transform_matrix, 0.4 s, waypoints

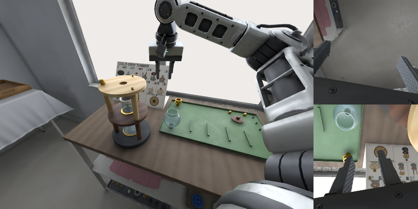R 473 -291 311, 22 -12 -97, 50 87 1, 38. L 308 274 470, 0 -1 -100, -34 94 -1, 110. Base. Head -31 35. Camera 116 -45 464, 71 -42 -57, -51 -86 0
right matrix: -0.836 0.501 0.225 0.473 0.486 0.865 -0.124 -0.291 -0.256 0.005 -0.967 0.311; gripper: 0.038
left matrix: -0.941 -0.340 0.002 0.308 -0.340 0.940 -0.008 0.274 0.001 -0.008 -1.000 0.470; gripper: 0.110
base: 0.000 0.000 0.000
head: -0.536 0.603

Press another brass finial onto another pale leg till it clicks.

right matrix: -0.788 0.580 0.208 0.431 0.558 0.815 -0.156 -0.416 -0.259 -0.007 -0.966 0.243
left matrix: -0.941 -0.339 0.002 0.308 -0.339 0.941 -0.007 0.274 0.000 -0.007 -1.000 0.470
